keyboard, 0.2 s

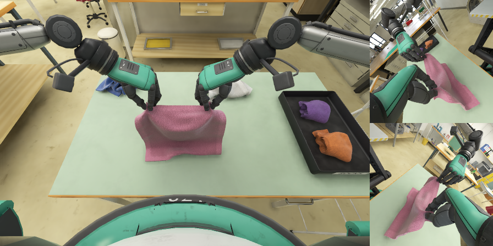R 65 335 276, -5 100 0, -100 -5 0, 0, tips 16 35 125, 22 49 125, 6 50 126, -13 46 122, -28 49 109. L -101 335 276, 5 100 1, -100 5 -1, 0, tips 16 -35 125, 21 -50 126, 8 -49 125, -13 -47 121, -28 -49 109. Base. Head 0 54. Camera 1374, 0 84 54, 100 0 0

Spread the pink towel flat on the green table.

R> r17 s10 L> r17 s10
